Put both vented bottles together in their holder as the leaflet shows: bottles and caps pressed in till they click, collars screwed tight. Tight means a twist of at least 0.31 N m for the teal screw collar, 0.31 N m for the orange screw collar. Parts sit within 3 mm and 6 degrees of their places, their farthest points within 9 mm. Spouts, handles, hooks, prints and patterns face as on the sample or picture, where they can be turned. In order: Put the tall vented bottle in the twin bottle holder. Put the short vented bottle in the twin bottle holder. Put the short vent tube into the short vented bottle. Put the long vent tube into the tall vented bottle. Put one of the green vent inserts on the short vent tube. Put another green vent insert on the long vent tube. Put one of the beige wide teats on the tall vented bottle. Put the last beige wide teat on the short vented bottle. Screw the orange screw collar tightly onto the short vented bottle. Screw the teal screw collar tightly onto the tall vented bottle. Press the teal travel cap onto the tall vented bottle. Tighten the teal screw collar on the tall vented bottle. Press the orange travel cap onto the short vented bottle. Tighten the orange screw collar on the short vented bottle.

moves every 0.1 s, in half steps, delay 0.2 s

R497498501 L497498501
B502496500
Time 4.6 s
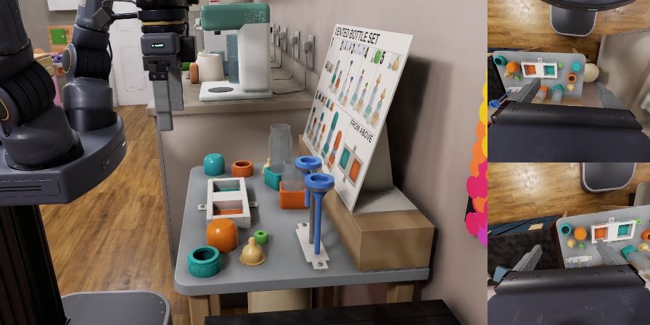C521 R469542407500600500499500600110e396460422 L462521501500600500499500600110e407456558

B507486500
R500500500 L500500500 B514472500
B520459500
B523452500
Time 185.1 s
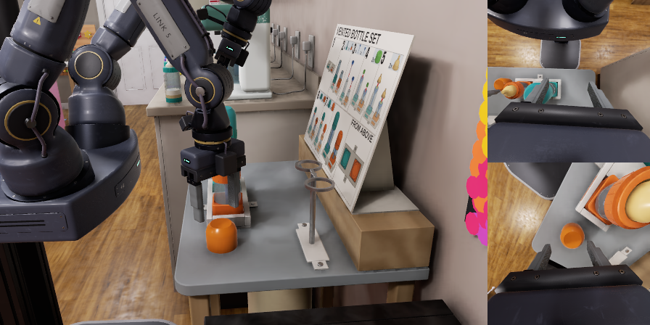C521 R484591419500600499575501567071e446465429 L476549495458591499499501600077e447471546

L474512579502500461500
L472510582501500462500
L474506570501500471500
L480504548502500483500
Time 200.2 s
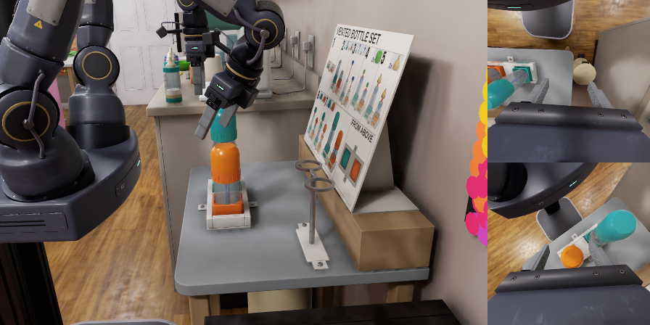C521 R479557448459589521545500589078e439460423 L468553522500600500499500600077e403457547

R456454512477474426500e389486404
R461458512485480441500
R465464512491486460500
R481478506495492479500
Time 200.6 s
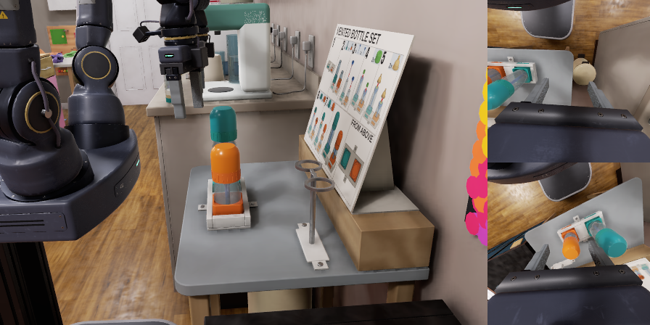C521 R469549450511599497527500596078e410452409 L467553522500600500499500600077e404457547

hold
R498498499
hold
hold
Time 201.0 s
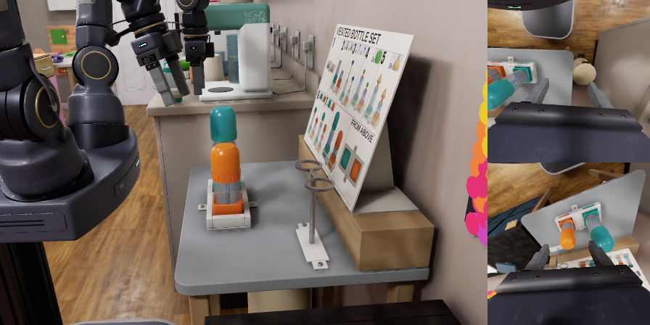C521 R465544452531595494519500598078e404453400 L467553522500600500499500600077e403457547

hold
hold
hold
hold
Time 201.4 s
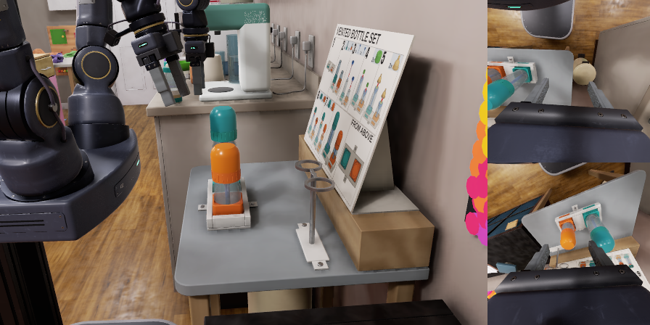C521 R465544452530595494519500598078e404453400 L468553522500600500499500600077e403457547

hold
hold
hold
hold
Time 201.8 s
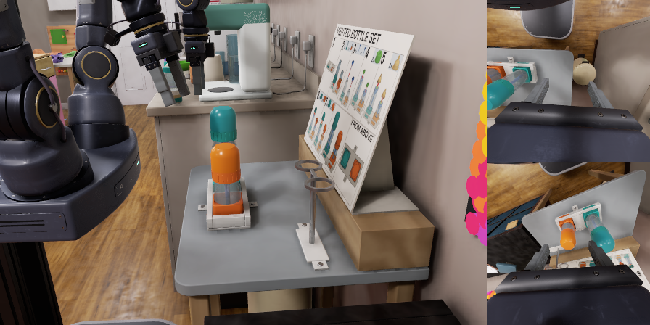C521 R465544452530595494520500598078e404453400 L468553522500600500499500600077e403457547

done
